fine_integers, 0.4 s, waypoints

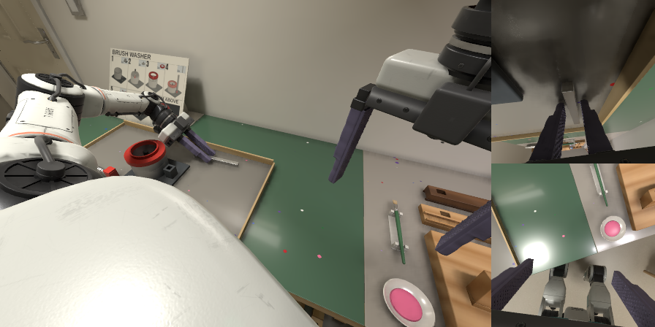R 366 72 277, 0 0 -100, 0 -100 0, 128. L 373 569 28, 40 -65 -65, 85 53 0, 25. Base. Camera 123 64 493, 47 57 -67, 77 -64 0
36573,7158,27733,-31412,6,4,12800,37302,56937,2789,11308,20420,-5230,2533,0,0,0

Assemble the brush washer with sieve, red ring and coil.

36573,7164,27737,-31413,5,4,12800,37297,56953,2786,11278,20335,-5239,33,-26,0,0
